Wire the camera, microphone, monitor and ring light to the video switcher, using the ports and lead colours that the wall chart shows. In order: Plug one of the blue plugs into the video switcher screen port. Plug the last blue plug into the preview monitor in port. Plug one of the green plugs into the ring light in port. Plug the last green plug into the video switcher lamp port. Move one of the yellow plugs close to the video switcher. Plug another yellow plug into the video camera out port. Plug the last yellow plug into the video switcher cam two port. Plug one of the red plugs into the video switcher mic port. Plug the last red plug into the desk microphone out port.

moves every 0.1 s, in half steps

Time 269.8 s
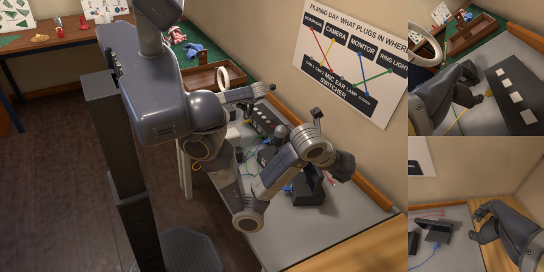C542 R593665394507590542598500483029t515525624i523569626m506569625r490540566l479539560e531689372 L552727550510599508545503411029t515475624i524431625m506431625r490459566l478461560e484688499

L502454495499506498500i500501500
L506450489501514497500
L510454483501520497500t500499500m500501500
L516464476502526495500
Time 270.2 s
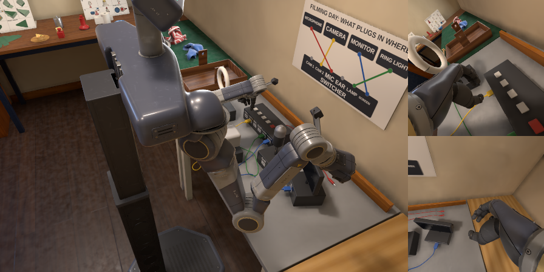C542 R593665394507590542598500483029t515525624i523569626m506569625r490540566l479539560e531689372 L554717547513599508534503406028t515475624i524432625m506432625r490459566l478461560e483688499

L518476471501532493500i500501500
L520484470500534494500
L522486469500536494500m500501500
L522486469501536493500
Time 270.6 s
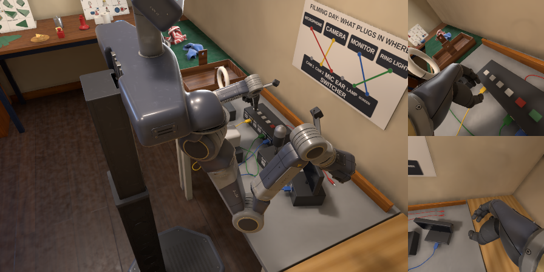C542 R593665394507590542598500483029t515525624i523569626m506569625r490540566l479539560e531689372 L559713540519598504509502400026t515474624i524433625m506433625r490459566l478461560e479690497

L520486470499536492500t500499500i500501500
L520486470499534492500
L520486470499534492500m500501500
L522484469497536493500t500499500
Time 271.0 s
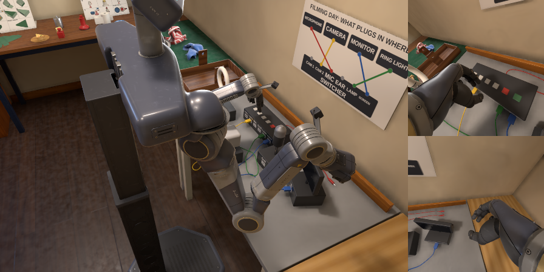C542 R593665394507590542598500483029t515525624i523569626m506569625r490540566l479539560e531689372 L565711533524597497482502402025t515473624i524434625m506433625r490459566l478461560e476692496

L522486469498536494500t500499500i500501500
L522486469498536494500
L522486469497536493500t500499500m500501500
L521484472495534493500
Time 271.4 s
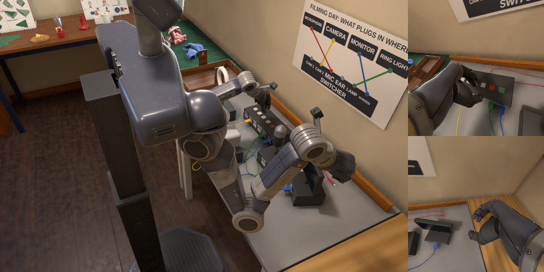C542 R593665394507590542598500483029t515525624i523569626m506569625r490540566l479539560e531689372 L570708526526596488456501410023t515472624i523435625m506434625r490459566l478461560e474693496

L521484472495534493500t500499500i500501500
L520486475496532495500
L517488478496528495500
L512492482497520497500
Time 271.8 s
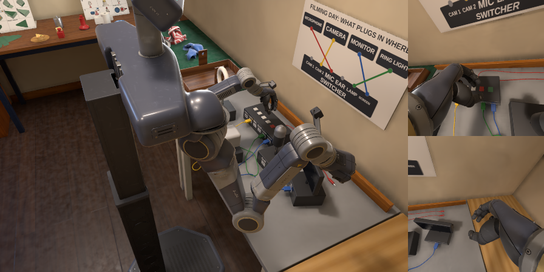C542 R593665394507590542598500483029t515525624i523569626m506569625r490540566l479539560e531689372 L575705520526594479437500423021t515472624i523435625m506435625r490459566l478461560e475692497

L506494489497514497500
L501496493499508498500
L499498498
hold
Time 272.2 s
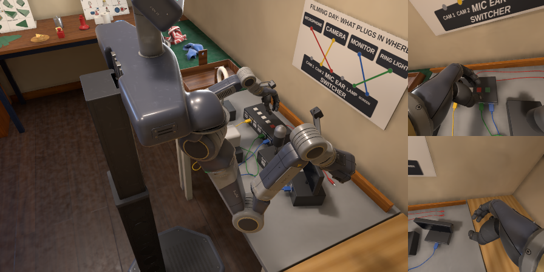C542 R593665394507590542598500483029t515525624i523569626m506569625r490540566l479539560e531689372 L576704519525594477433500426021t515472624i523435625m506435625r490459566l478461560e475692498

hold
hold
Le496496521
Le490490539
Le490488543
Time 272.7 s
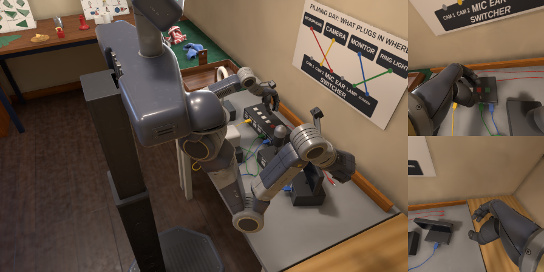C542 R593665394507590542598500483029t515525624i523569626m506569625r490540566l479539560e531689372 L576704519525594478433500426021t515472624i523435625m506435625r490459566l478461560e474691502

Le490484545
Le490482549
Le490478554
Le492474555
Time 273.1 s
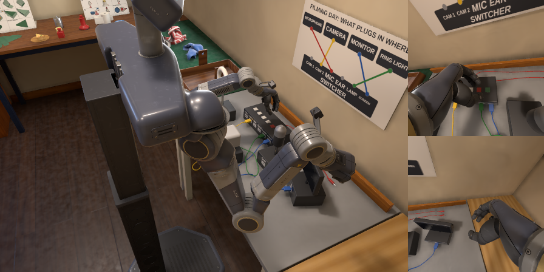C542 R593665394507590542598500483029t515525624i523569626m506569625r490540566l479539560e531689372 L576704519525594478433500426021t515472624i523435625m506435625r490459566l478461560e471687512

Le492468555
Le493464557
Le496458560
Le498452559
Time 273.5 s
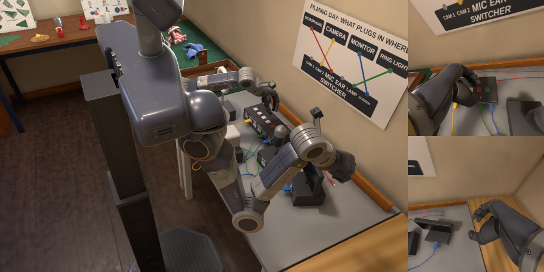C542 R593665394507590542598500483029t515525624i523569626m506569625r490540566l479539560e531689372 L576704519525594478433500426021t515472624i523435625m506435625r490459566l478461560e470679525

Le500446558
Le504440557
Le507436553
Le511432547
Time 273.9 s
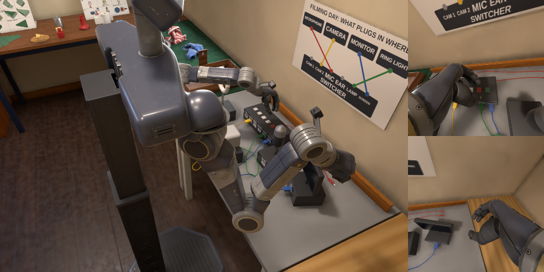C542 R593665394507590542598500483029t515525624i523569626m506569625r490540566l479539560e531689372 L576704519526594477433500426021t515472624i523435625m506435625r490459566l478461560e470667537

Le514428544
Le516424539
L497498499e512448523
L497498499e505482507
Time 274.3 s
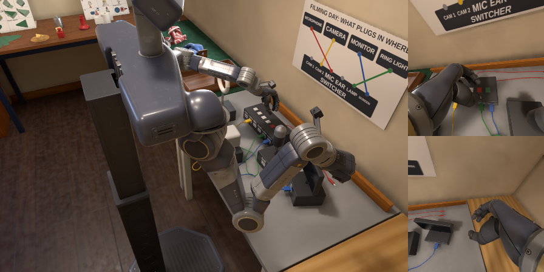C542 R593665394507590542598500483029t515525624i523569626m506569625r490540566l479539560e531689372 L576704519526594477433500426021t515472624i523435625m506435625r490459566l478461560e473652545

Le503498501
hold
hold
B500500499
B502503493
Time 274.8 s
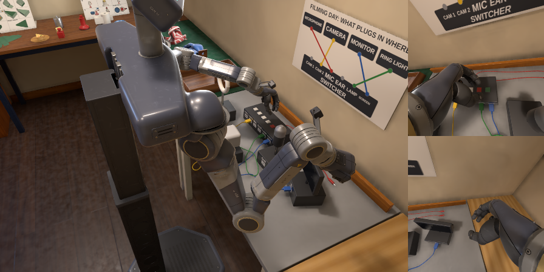C542 R593665394507590542598500483029t515525624i523569626m506569625r490540566l479539560e531689372 L576704519525594477433500426021t515472624i523435625m506435625r490459566l478461560e473652545

B506507482
B510512469
B514516457
B518520446
